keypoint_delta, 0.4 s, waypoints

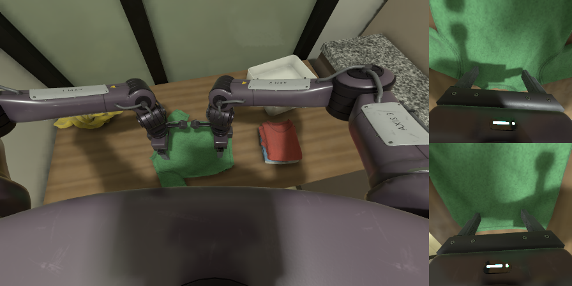R 20 641 304, -1 100 0, -4 0 100, 91. L -191 640 296, 0 100 0, 4 0 -100, 98. Base. Head 0 64. Camera 671, 0 90 43, 100 0 0

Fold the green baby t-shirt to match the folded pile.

R502482504498500542501500458 L501481507496500540506500461 B500500500
